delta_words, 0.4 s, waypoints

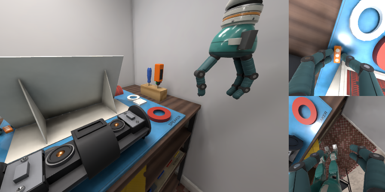R 201 92 252, 0 100 -1, 100 0 -7, 66, tips 0 -42 145, 12 41 147, -12 41 147. L -515 248 292, 0 100 1, 47 -1 88, 21, tips 0 19 146, 12 -17 147, -12 -21 147. Base. Head -9 23. Camera 1077, 0 39 92, 100 0 0

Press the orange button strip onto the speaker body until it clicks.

R away 1 open 1t500500500i500501500m500500500 L right 1 down 1 away 2 tipaway 0 close 21t500497500i500503500m500509499 B500500500
